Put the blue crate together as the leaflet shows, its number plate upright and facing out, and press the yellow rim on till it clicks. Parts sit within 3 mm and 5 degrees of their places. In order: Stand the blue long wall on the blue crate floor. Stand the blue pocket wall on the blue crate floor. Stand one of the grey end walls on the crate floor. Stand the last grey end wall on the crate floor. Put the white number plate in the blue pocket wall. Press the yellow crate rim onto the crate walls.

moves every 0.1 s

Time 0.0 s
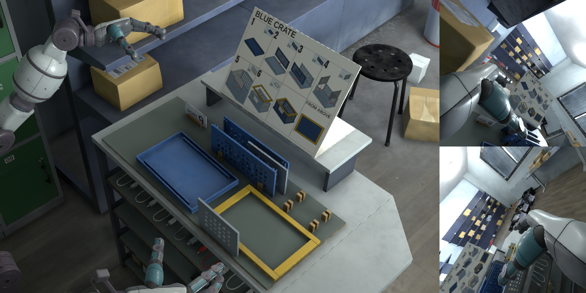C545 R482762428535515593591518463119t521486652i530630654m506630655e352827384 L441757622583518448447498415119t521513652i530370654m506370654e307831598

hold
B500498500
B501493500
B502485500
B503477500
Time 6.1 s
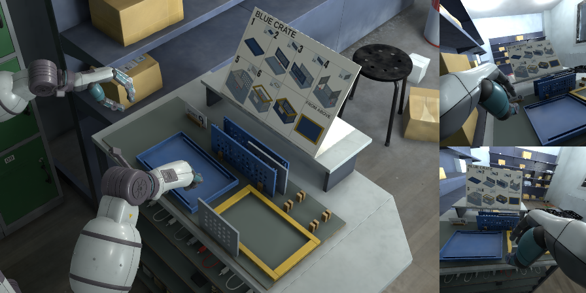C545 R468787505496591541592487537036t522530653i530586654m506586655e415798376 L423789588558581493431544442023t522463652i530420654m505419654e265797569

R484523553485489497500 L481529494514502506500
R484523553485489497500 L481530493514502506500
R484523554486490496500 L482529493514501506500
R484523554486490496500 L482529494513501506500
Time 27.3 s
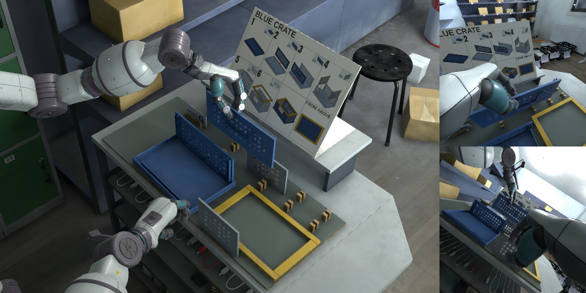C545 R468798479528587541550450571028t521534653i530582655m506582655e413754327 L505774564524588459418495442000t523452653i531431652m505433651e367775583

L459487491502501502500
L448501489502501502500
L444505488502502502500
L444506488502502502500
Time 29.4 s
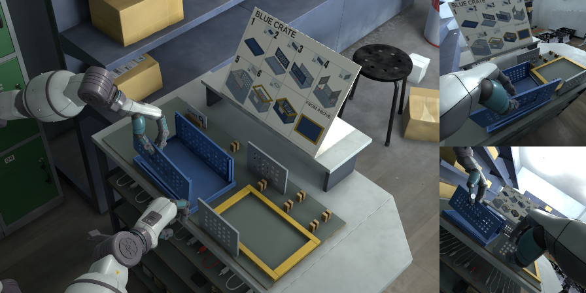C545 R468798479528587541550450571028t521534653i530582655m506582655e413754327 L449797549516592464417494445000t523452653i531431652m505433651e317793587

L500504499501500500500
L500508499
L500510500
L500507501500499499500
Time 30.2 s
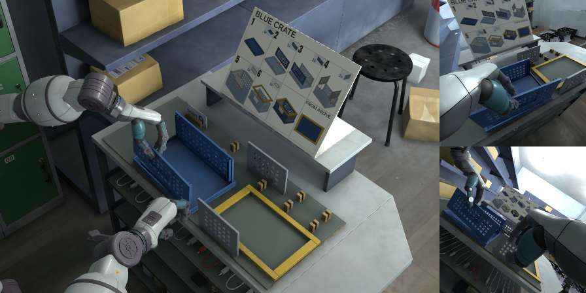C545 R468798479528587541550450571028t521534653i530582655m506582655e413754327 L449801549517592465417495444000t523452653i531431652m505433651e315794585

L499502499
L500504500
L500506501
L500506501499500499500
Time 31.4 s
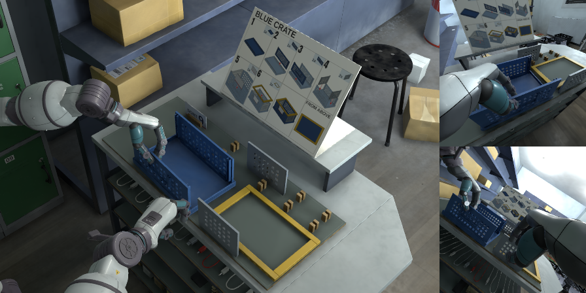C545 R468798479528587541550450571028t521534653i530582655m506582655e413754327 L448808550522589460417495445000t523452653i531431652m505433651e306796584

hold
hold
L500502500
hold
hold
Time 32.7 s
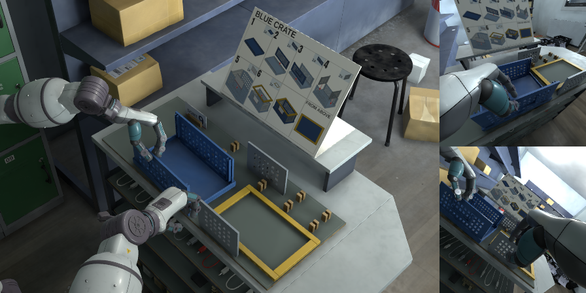C545 R475797483529592526556462574028t521534653i530582655m506582655e423757335 L447804551523588458417496445010t523457653i531426652m505428651e306795585

R516495509490505501500 L488474509507498498500t499511501i499488502m500490502
R516495510490505502500 L476483518512496498500m501492502
R516495510490505502500 L467492524516495497500t499502500i499498501m501496502
R515495510489505502500 L465498526517494496500
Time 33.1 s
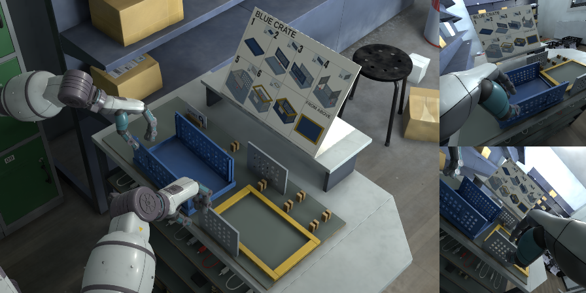C545 R482795486528595511562473574028t521534653i530582655m506582655e432763346 L437798559528593476420509441029t522466653i530416654m506419654e299791589

R516496510489505502500 L464503526518494496500i500502501m500499501e456488507
R516496510490505501500 L465504526518494496500e455486506
R517496510490505501500 L466504527518494496500i500502500
R516496510489505501500 L465505526518494496500
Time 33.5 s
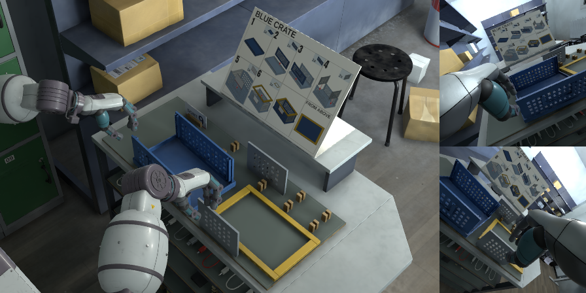C545 R487794489527596497566484573028t521534653i530582655m506582655e439768360 L425799569534594498425526439028t522466653i530417655m506418655e281786590

R517497510489505501500 L465506526518494497500
R515498510490505501500 L466508526518494497500e457486497
R514500509491504501500 L469515523516495497500e460488494
R512502508493504501500 L474524519514496497500e464492490
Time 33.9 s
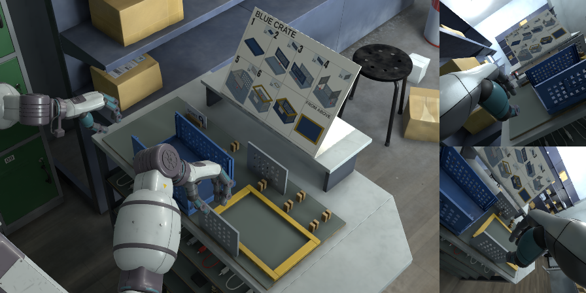C545 R493793493525595482571495570028t521534653i530582655m506582655e446771374 L412802580537590523432544442028t521466653i530418654m506418655e264781589

R509506506494503501500 L482532513509497498500e475500486
R507507505496502500500e506500513 L491532508505498499500e485504486
R505508502497501500500 L497527503e493506489
R502506501 L499518501501499500500e497504493
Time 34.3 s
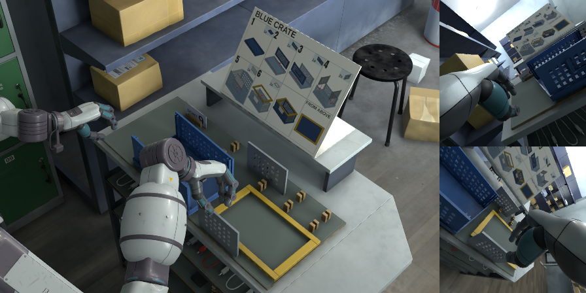C545 R496796494523594475573500568028t521534653i530582655m506582655e449772380 L407813584538587532434550444028t521466653i530418654m506418655e257781583

R500505500 L499511500
hold
hold
hold
hold
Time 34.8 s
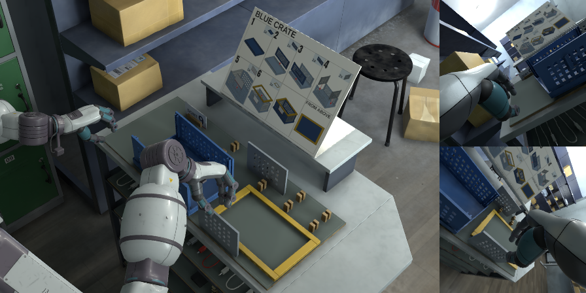C545 R496797494523594475573500568028t521534653i530582655m506582655e449772380 L406816584538587533434550443028t521466653i530418654m506418655e256782582

R500506500
R500513500
R500520500
R500523501
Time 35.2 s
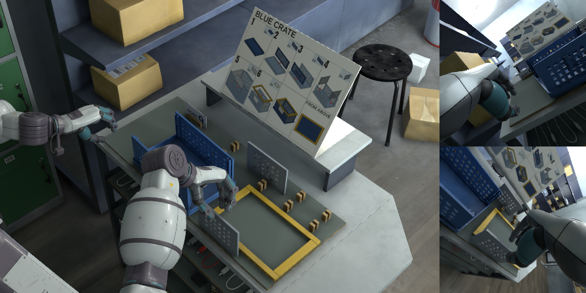C545 R496803494523594475573500568028t521534653i530582655m506582655e448773379 L406816584538587533434550443028t521466653i530418654m506418655e256782582

R500525501
R500524501500501499500
R501518500
R499513501
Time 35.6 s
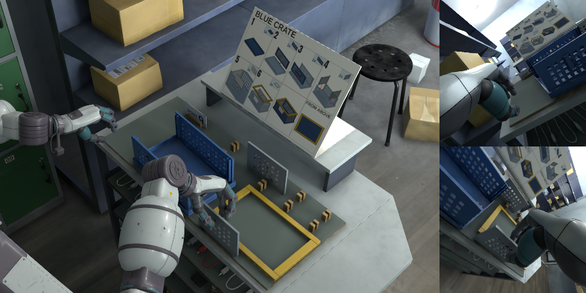C545 R496811495523594475574500567028t521534653i530582655m506582655e444777379 L406816584537587533434550443028t521466653i530418654m506418655e256782582

R500506500
hold
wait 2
Rt500504500i500497500m500497500
Rt500505500i501494499m499496500
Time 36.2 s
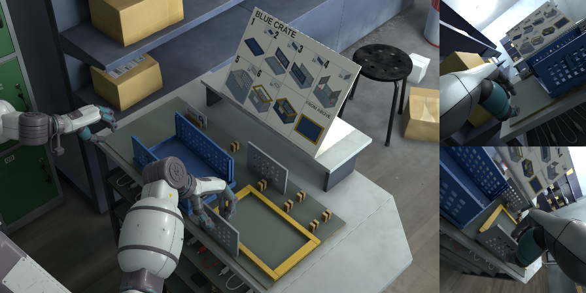C545 R496812495524594475574500567027t522534653i530581655m506582655e444777379 L406816584538587533434550443028t521466653i530418654m506418655e256782582

Rt500505500i501494499
Rt500506499i501494498m500496499
Rt500506499i500494498m500495499
Rt501506500i500494498
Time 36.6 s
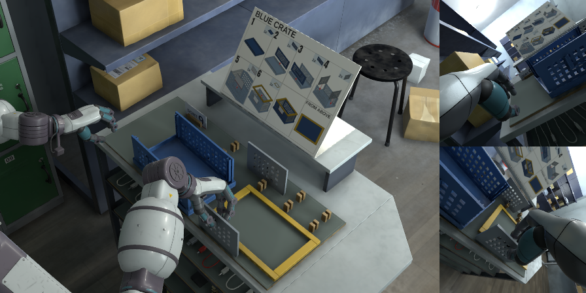C545 R496812495524594475574500567013t522541652i531573653m505576654e444777379 L406816584538587533434550443028t521466653i530418654m506418655e256782582

Rt501505500i500494498m500495499
Rt501505500i500494498m501495499
Rt501507499i499495498m501495499
Rt501508498i499494497m500495498
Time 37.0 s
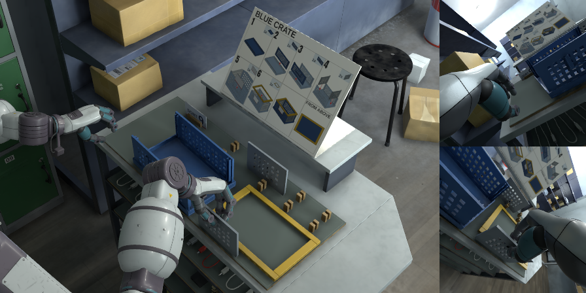C545 R496812495524594475574500567004t522545653i531569652m506571653e444777379 L406816584538587533434550443028t521466653i530418654m506418655e256782582

Rt500510497m500495498
Rt500511497m500494498
Rm500494497
R500495500
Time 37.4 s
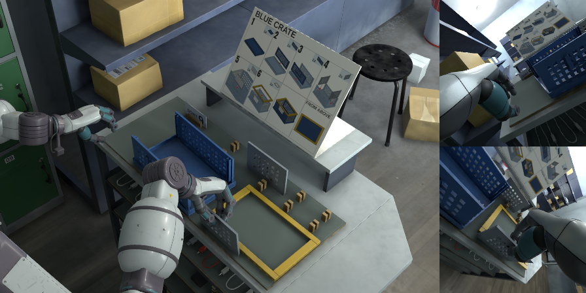C545 R496812495524594475574500567002t522547653i530569651m506568653e444777379 L406816584538587533434550443028t521466653i530418654m506418655e256782582

R500487500m501494497
R500475500
R500465500e512488502
R500458500
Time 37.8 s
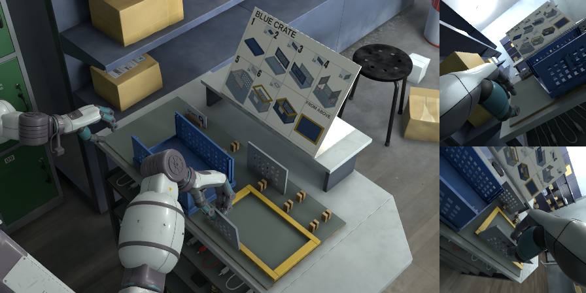C545 R496804495524594475574499567001t522547653i530569651m506567652e446775379 L406816584538587533434550443028t521466653i530418654m506418655e256782582

R500455500
R499455500
R500453500
R497458505501497501500
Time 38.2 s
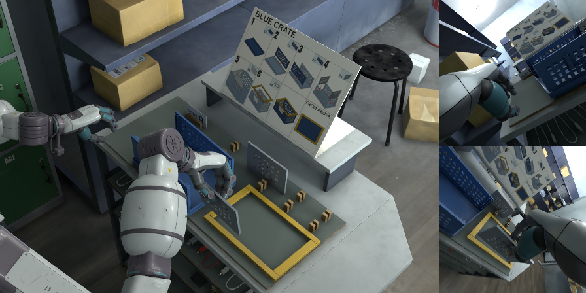C545 R496786495524594475574499567001t522547653i530569651m506567652e452770382 L406816584538587533434550443028t521466653i530418654m506418655e256782582

R492467514502492501500
R487479523504487500500
R484491530505484499500e503499506
R483498532506482499500
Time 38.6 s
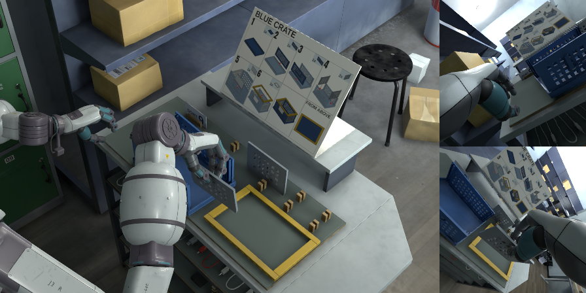C545 R492776503527595484563496578001t522547653i530569651m506567652e455768386 L406816584537587533434550443028t521466653i530418654m506418655e256782582

R481500533506481500500
R481501533507481500500
R482501533507481500500
R483502533507481500500
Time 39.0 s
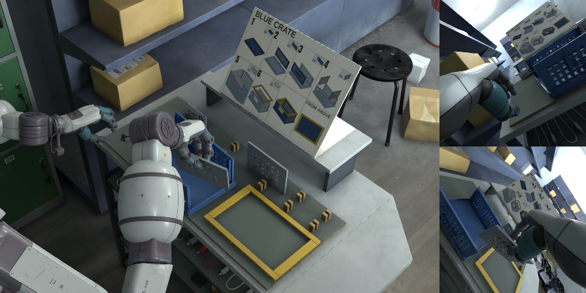C545 R484776517530596499541489591001t522547653i530569651m506567652e454769388 L406816584537587533434550443028t521466653i530418654m506418655e256782582

R483501533507481500500
R482502533508481500500
R482502533508481500500
R483502533507481500500
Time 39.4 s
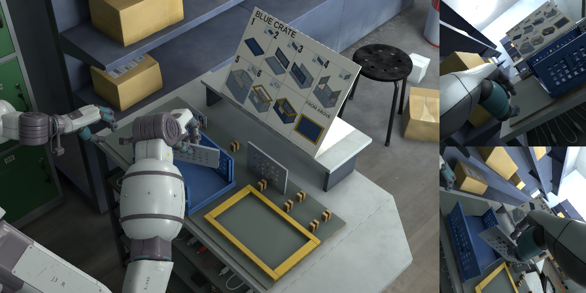C545 R477776531528595515516480597001t522547653i530569651m506567652e454771392 L406816584537587533434550443028t521466653i530418654m506418655e257782582

R484501533507481500500
R483501534507481500500
R483502534507481500500
R484501534507481500500
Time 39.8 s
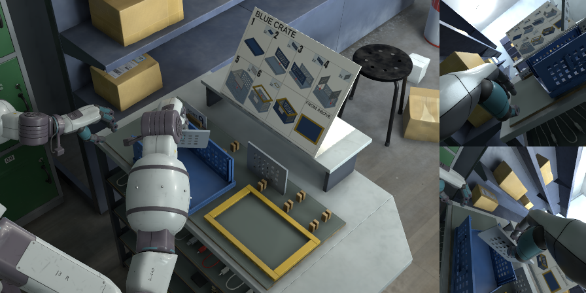C545 R470777545523593530491472595001t522547653i530569651m506567652e455772398 L406816584537587533434550443028t521466653i530418654m506418655e257782582

R483502533507481500500
R484502533507481500500
R484502534507481500500
R484502534507481500500
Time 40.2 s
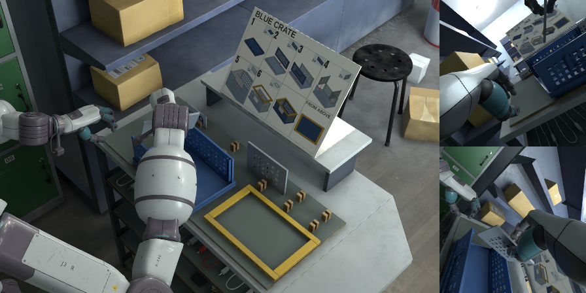C545 R462777558513589543467464587001t522547653i530569651m506567652e457772407 L406816584537587533434550443028t521466653i530418654m506418655e257782582

R484502534507482500500
R485503532507483500500 L500500500
R487504528506484500500
R490507521504488500500
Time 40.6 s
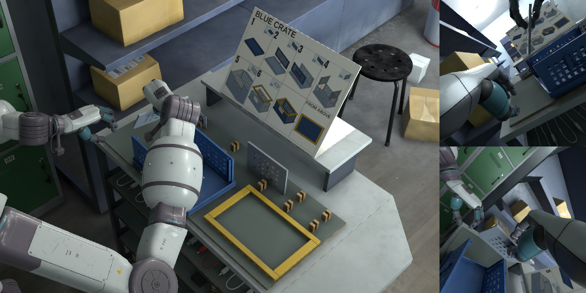C545 R456778570503586552449457575001t522547653i530569651m506567652e457773419 L406816584537587533434550443028t521466653i530418654m506418655e257782582

R494510514503493500500
R497510507
R498505502501499500500
hold
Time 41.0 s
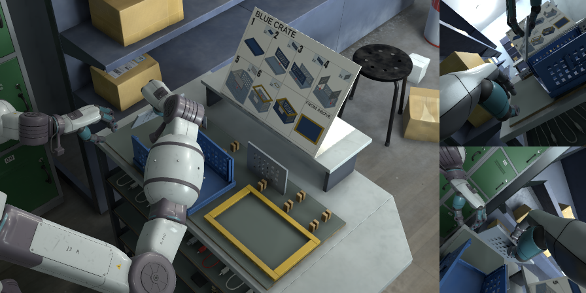C545 R453781575499584555443455568001t522547653i530569651m506567652e456775423 L406816584537587533434550443028t521466653i530418654m506418655e257782582

R500500499
hold
R501500500499499500500
R501502500497498498500
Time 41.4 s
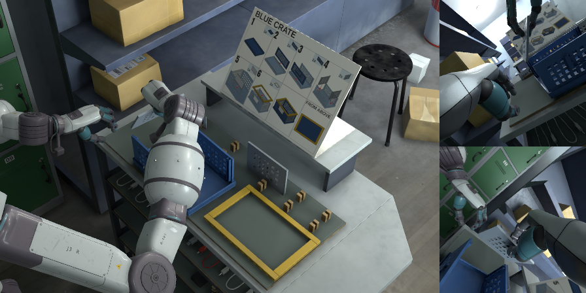C545 R454781575498584554442455568001t522547653i530569651m506567652e456775423 L406816584538587533434550443028t521466653i530418654m506418655e256782582

R502504501496498496500
R503506501494497496500
R503506501494497496500
R502505500496498497500
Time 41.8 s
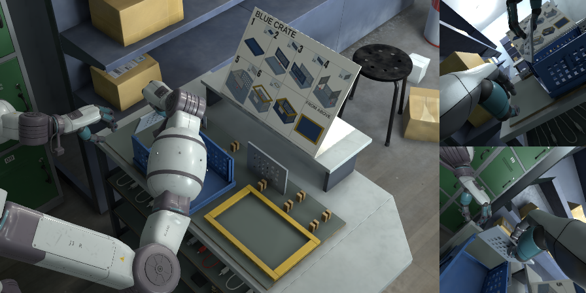C545 R455784575501588548437464568001t522547653i530569651m506567652e458772426 L406816584538587533434550443028t521466653i530418654m506418655e257782582

R501505499
R501504498
R501503498
R502503498
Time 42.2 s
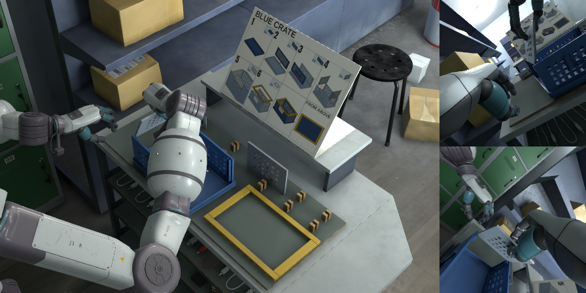C545 R455786575502588548436464568001t522547653i530569651m506567652e458772426 L406816584538587533434550443028t521466653i530418654m506418655e256782582

R502502497
R503501497
R502500497499500499500
R498498502495500496500
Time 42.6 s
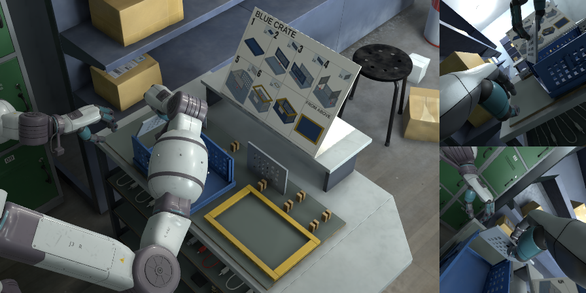C545 R456786574503588547436466569001t523547653i530569651m506567652e458772425 L406816584538587533434550443028t521466653i530418654m506418655e256782582

R492496508490500492500
R489495513488500490500
R489497514487500489500
R489499514487500489500
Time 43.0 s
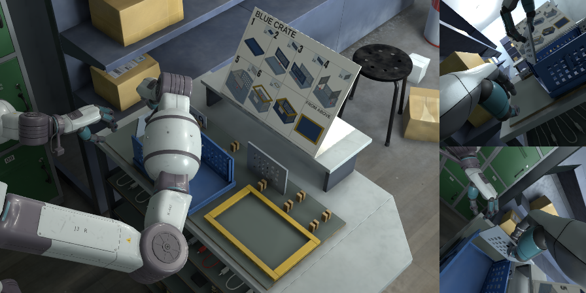C545 R453785578515594532433486573001t523546653i530569651m506567652e463764434 L406816584537587533434550443028t521466653i530418654m506418655e257782582

R489501514486500489500
R488504514486500489500
R488506514488500490500
R492505509492501493500e503487521
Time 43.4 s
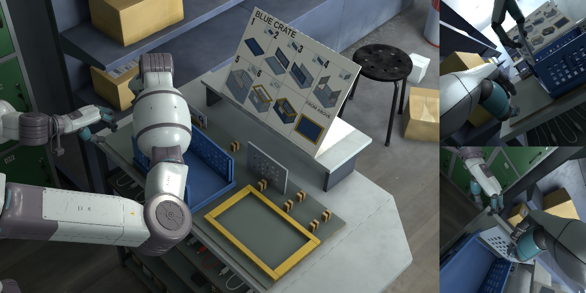C545 R448787582529594516432509573001t523546653i530569651m506567652e465757448 L406816584537587533434550443028t521466653i530418654m506418655e257782582

R497501504
hold
hold
hold
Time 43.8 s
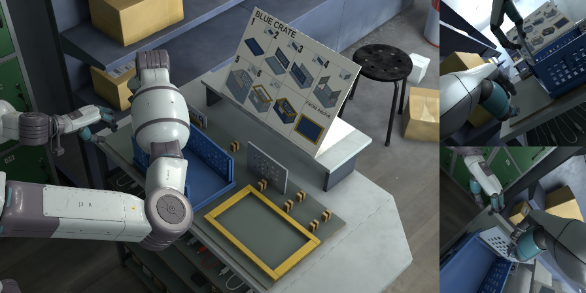C545 R448787583531594514433511573001t523546653i530569651m506567652e465755450 L407816584538587533434550443028t521466653i530418654m506418655e257782582

hold
hold
R500500501
hold
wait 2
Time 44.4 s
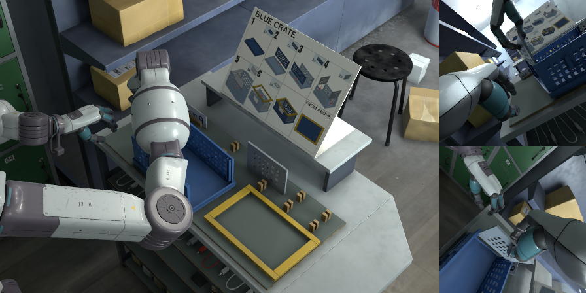C545 R448787583531594514433511573001t523546653i530569651m506567652e465755451 L406816584538587533434550443028t521466653i530418654m506418655e257782582

R499508501
R499517501
R499527500
R500531500
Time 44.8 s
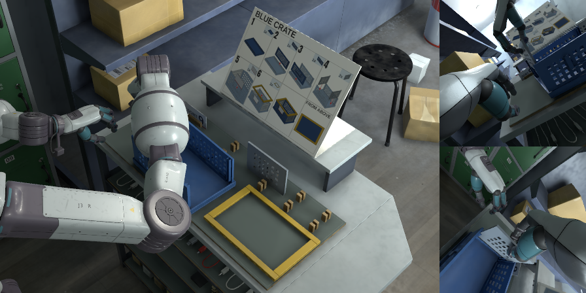C545 R448793583531594514433511573001t522546653i530569651m506567652e464757450 L406816584537587533434550443028t521466653i530418654m506418655e256782582

R499535500500499499500
R499534501
R499528501
R500521501500500500500
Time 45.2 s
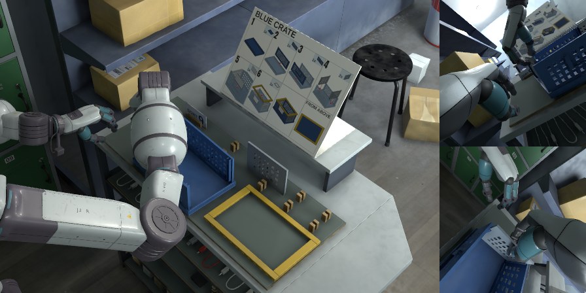C545 R448806583531594514432512573001t523546653i530569651m506567652e461763449 L406816584537587533434550443028t521466653i530418654m506418655e257782582

R500515500
R500512500
R499507500
hold
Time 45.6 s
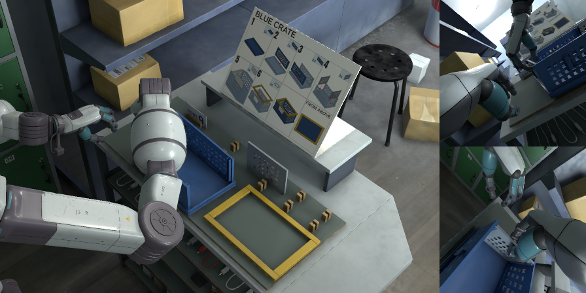C545 R448811583531594514432512573001t523546653i530569651m506567652e459765449 L406816584538587533434550443028t521466653i530418654m506418655e257782582

R500501500
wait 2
Rt500505499i500497499m500498499
R500500500t499500500i500500501m500499500
Rt500499500i500501500m500501500
R500498500
R501494500t500500499i500501500m500502500
R501486500t500499500i500502500
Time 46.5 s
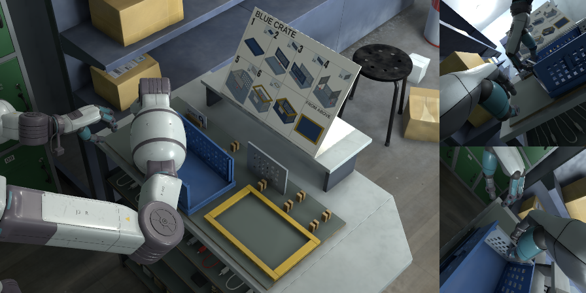C545 R448810583531594514432512573005t522544653i530570651m506568652e460765449 L406816584538587533434550443028t521466653i530418654m506418655e256782582

R501474500t500495499i500506500m500505500
R503464499500502500500t500489500i500513502m500511501
R511456496500506500500t499490500i500513503m500511502
R520453492500511500500m500508502e514477495
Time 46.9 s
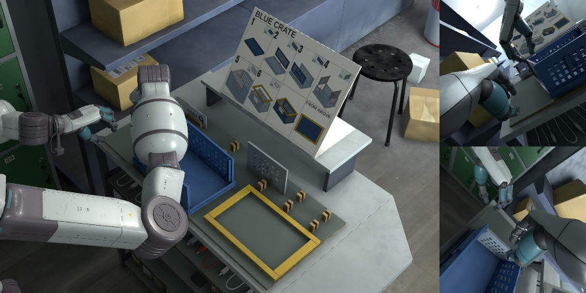C545 R450797583532594513435512575024t522536653i530582653m506578653e463760449 L406816584538587533434550443028t521466653i530418654m506418655e256782582

R529456488501516500500t499498500
R535463486501519500500m499502500
R538472485501520500500i500499500
R538475486502521499500
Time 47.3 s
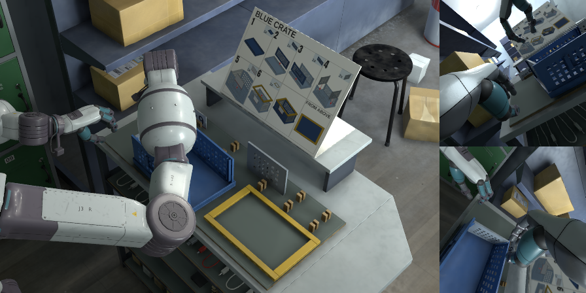C545 R461783578534594507452511587029t521534653i530585654m506582654e468753444 L406816584538587533434550443028t521466653i530418654m506418655e256782582

R538477486502521499500i500498500
R537479486502521499500i500498500
R538478486502520499500
R538479485502520499500
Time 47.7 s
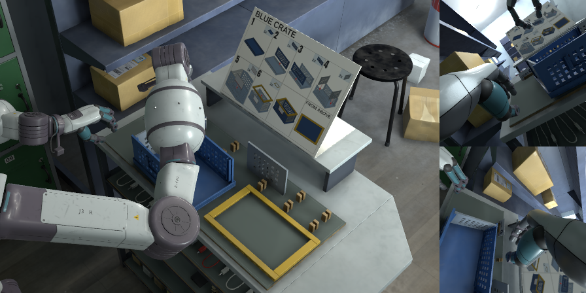C545 R478773572535594499482508598029t521534653i530582654m505582654e470749440 L406816584538587533434550443028t521466653i530418654m506418655e256782582

R539478485502520499500
R538480486501521499500
R538482486501521499500
R538486486501520499500
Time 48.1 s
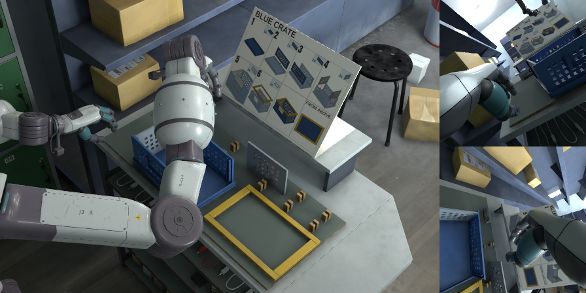C545 R494764566534594490511506599029t521534653i530582654m505582654e472745438 L406816584538587533434550443028t521466653i530418654m506418655e256782582

R539490486502520499500e504491496
R539494486502520499500
R538500486502521499500
R538508486501521499500
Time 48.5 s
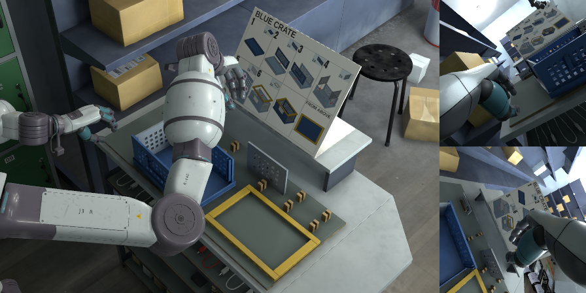C545 R508761561531594484535504594029t521534653i530582654m505582654e473743437 L406816584538587533434550443028t521466653i530418654m506418655e256782582

R538518486501520499500
R538528487502519499500
R534538487502518499500
R530542489501516499500
